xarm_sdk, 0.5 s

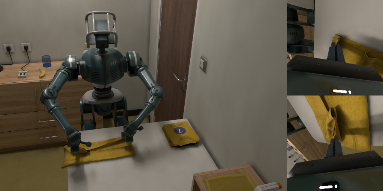R 452 -234 852, -55 1 -84, 83 -12 -54, 2. L 365 103 816, -65 1 -76, 76 0 -65, 3. Base. Camera 1891 -203 2077, -83 22 -51, 24 97 3
right.set_servo_cartesian([452.2, -233.8, 851.8, -147.1, 3.3, 84.0])
right.set_gripper_position(15)
left.set_servo_cartesian([364.6, 102.9, 815.7, -139.7, -0.6, 89.8])
left.set_gripper_position(25)
base.move(0.0, 0.0, 0.0)

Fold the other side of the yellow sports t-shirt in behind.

right.set_servo_cartesian([383.9, -224.1, 899.8, -146.8, 0.8, 87.5])
right.set_gripper_position(0)
left.set_servo_cartesian([351.1, 103.2, 824.8, -141.6, -0.6, 89.8])
left.set_gripper_position(18)
base.move(0.2, 0.1, 0.0)
